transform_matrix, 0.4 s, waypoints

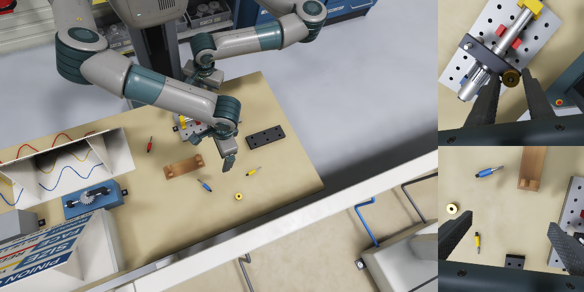R 698 11 148, -1 0 -100, -100 3 1, 122. L 458 56 98, 0 0 -100, -71 -71 0, 35. Camera 960 -148 942, -32 20 -93, 40 92 6
right matrix: -0.030 -1.000 -0.006 0.698 -1.000 0.030 -0.004 0.011 0.004 0.005 -1.000 0.148; gripper: 0.122
left matrix: 0.705 -0.709 0.004 0.458 -0.709 -0.705 -0.002 0.056 0.004 -0.002 -1.000 0.098; gripper: 0.035

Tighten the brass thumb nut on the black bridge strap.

right matrix: -0.030 -1.000 -0.006 0.699 -1.000 0.030 -0.004 0.011 0.004 0.005 -1.000 0.148
left matrix: 0.963 0.269 0.002 0.459 0.269 -0.963 0.003 0.055 0.002 -0.002 -1.000 0.098
